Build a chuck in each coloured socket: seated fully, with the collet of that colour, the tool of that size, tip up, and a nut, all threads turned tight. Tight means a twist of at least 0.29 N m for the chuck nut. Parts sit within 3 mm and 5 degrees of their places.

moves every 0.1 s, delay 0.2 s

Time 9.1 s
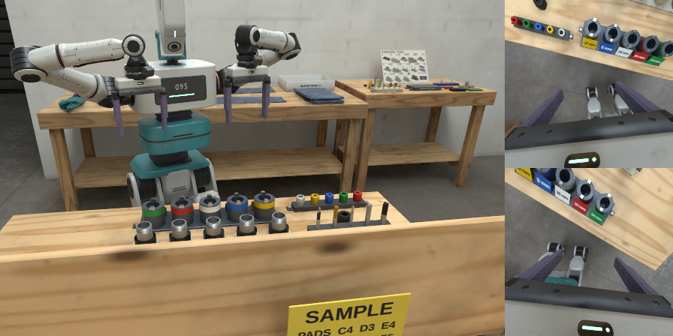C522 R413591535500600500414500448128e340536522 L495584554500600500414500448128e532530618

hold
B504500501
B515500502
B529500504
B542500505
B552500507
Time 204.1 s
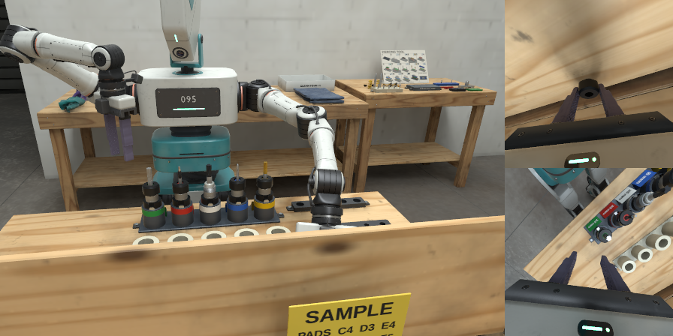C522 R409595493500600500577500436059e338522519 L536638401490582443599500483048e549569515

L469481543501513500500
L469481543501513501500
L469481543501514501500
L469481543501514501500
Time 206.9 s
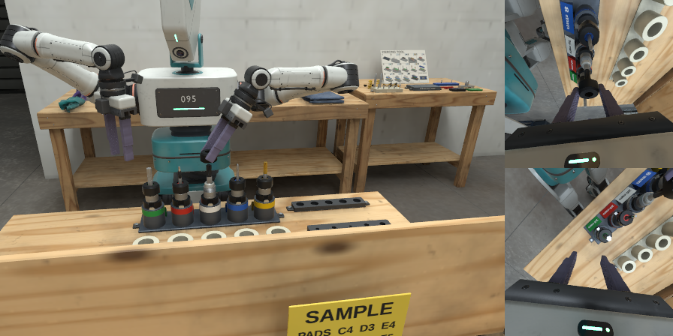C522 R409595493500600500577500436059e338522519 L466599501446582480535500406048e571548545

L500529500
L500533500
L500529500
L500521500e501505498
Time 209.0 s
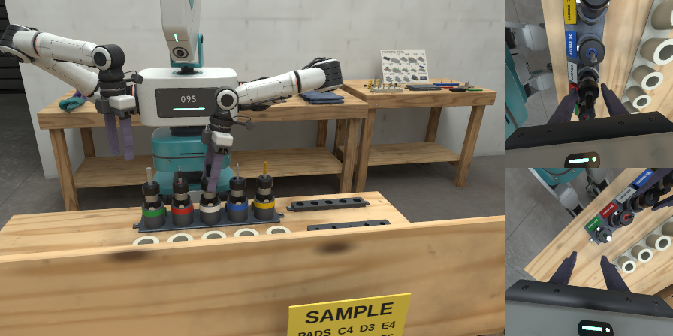C522 R409595493500600500577500436059e339522519 L467621501485599494535500406059e547539521

L501500500503479492500
L501500500501462498500
L501500500500454500500e496488505
L500500500500452500500
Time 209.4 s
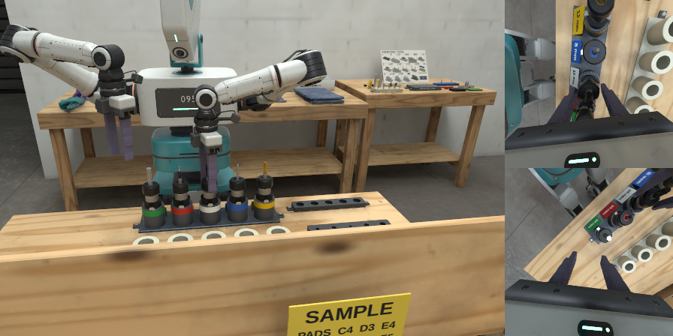C522 R409595493500600500577500436059e339522519 L467621501501600500555500417059e538535518

L499500500500451500500
L500500500500451500500
L500500500499452500500e494484507
L500500500499452500500
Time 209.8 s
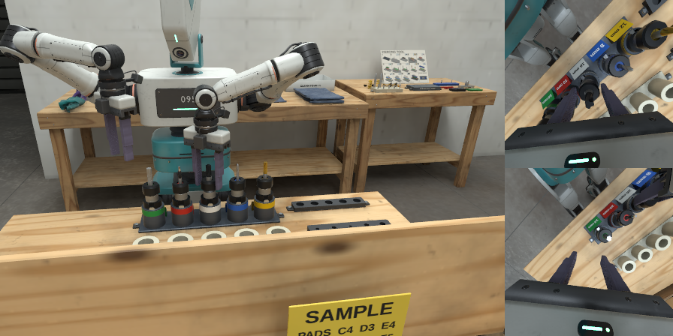C522 R409595493500600500576500436059e338522519 L468621501500600500597500475059e536529520

L500500500500452500500
L500500500500452500500
L500500500500452500500e490484508
L500500500500452500500
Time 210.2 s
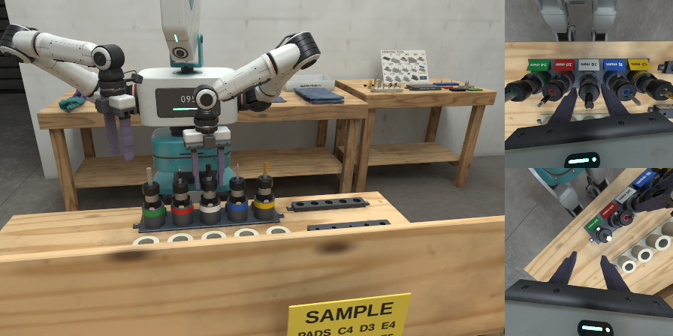C522 R409595493500600500577500436059e338522519 L468621501500600500588500547059e533523523

L500500500500451500500
L500500500500455500500
L500499500500473500500
L500500500500491500500
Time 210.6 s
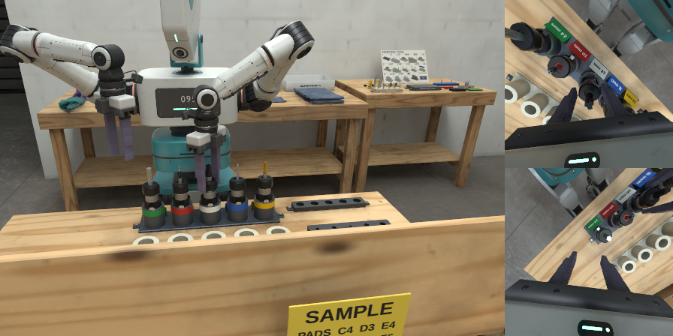C522 R409595493500600500577500436059e338522519 L468621501500600500534500594059e527516526

L500500500
L500500500500500500460
L500500500500500500460
L500500500500500500460
